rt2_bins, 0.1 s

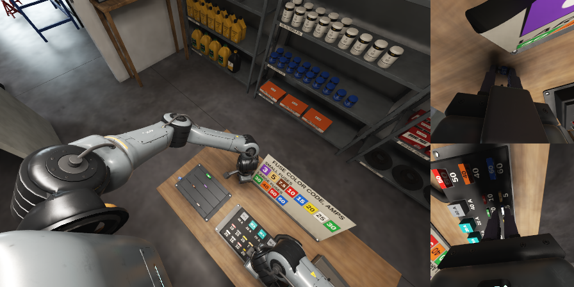R 287 -71 82, 0 1 -100, -98 -22 0, 14. L 461 218 13, 0 0 -100, -41 -91 0, 30. Base. Camera 196 55 893, 26 40 -88, 84 -55 0

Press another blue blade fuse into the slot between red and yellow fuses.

0 133 139 134 142 127 156 218 128 128 128 128 128 128 175 128 128 128
